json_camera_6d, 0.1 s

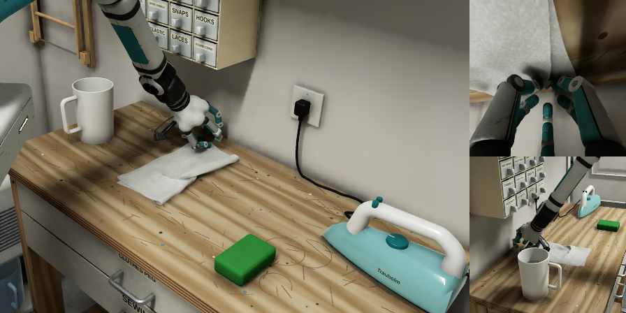R -67 -55 1400, 45 53 72, 27 -85 46, 34, tips 0 -25 146, 23 -7 147, 15 20 146, -14 20 147, -23 -7 147. Camera 676, 7 -87 -49
{"arm": {"position": [-0.067, -0.055, 1.400], "rotation": [-0.850, 0.016, 0.526, 0.267, -0.849, 0.457], "gripper": 0.034, "thumb": [0.000, -0.025, 0.146], "index": [0.023, -0.007, 0.147], "middle": [0.015, 0.020, 0.146], "ring": [-0.014, 0.020, 0.147], "little": [-0.023, -0.007, 0.147]}}

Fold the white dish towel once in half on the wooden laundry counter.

{"arm": {"position": [-0.068, -0.053, 1.399], "rotation": [-0.850, 0.016, 0.526, 0.267, -0.848, 0.457], "gripper": 0.027, "thumb": [0.000, -0.022, 0.146], "index": [0.019, -0.006, 0.145], "middle": [0.013, 0.017, 0.144], "ring": [-0.011, 0.016, 0.145], "little": [-0.018, -0.006, 0.145]}}
